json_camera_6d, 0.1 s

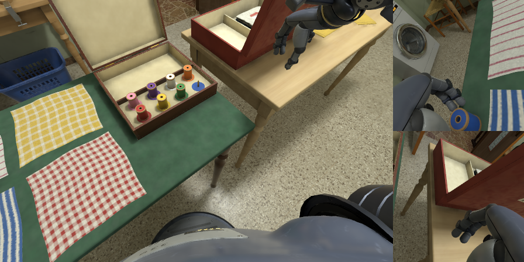R 226 -191 464, 0 53 85, -12 -84 53, 44, tips 15 17 124, 24 76 125, 6 76 125, -10 40 66, -22 39 60. L -693 304 357, 0 53 85, 95 26 -17, 45, tips 15 -17 124, 24 -77 125, 7 -77 125, -10 -40 66, -21 -39 60. Base. Head -12 58. Camera 1304, 0 -53 -85
{"right": {"position": [0.226, -0.191, 0.464], "rotation": [-0.993, 0.104, -0.064, -0.122, -0.840, 0.528], "gripper": 0.044, "thumb": [0.015, 0.017, 0.124], "index": [0.024, 0.076, 0.125], "middle": [0.006, 0.076, 0.125], "ring": [-0.010, 0.040, 0.066], "little": [-0.022, 0.039, 0.060]}, "left": {"position": [-0.693, 0.304, 0.357], "rotation": [0.310, -0.807, 0.503, 0.951, 0.262, -0.167], "gripper": 0.045, "thumb": [0.015, -0.017, 0.124], "index": [0.024, -0.077, 0.125], "middle": [0.007, -0.077, 0.125], "ring": [-0.010, -0.040, 0.066], "little": [-0.021, -0.039, 0.060]}, "base": [0.000, 0.000, 0.000], "head": [-0.209, 1.012]}

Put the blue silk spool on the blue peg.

{"right": {"position": [0.226, -0.191, 0.464], "rotation": [-0.993, 0.104, -0.064, -0.122, -0.840, 0.528], "gripper": 0.044, "thumb": [0.015, 0.018, 0.124], "index": [0.024, 0.075, 0.125], "middle": [0.006, 0.076, 0.125], "ring": [-0.010, 0.040, 0.066], "little": [-0.021, 0.039, 0.059]}, "left": {"position": [-0.693, 0.304, 0.357], "rotation": [0.310, -0.807, 0.503, 0.951, 0.261, -0.167], "gripper": 0.034, "thumb": [0.015, -0.025, 0.124], "index": [0.023, -0.069, 0.125], "middle": [0.007, -0.069, 0.125], "ring": [-0.010, -0.040, 0.066], "little": [-0.021, -0.039, 0.060]}, "base": [0.000, 0.000, 0.000], "head": [-0.207, 1.011]}
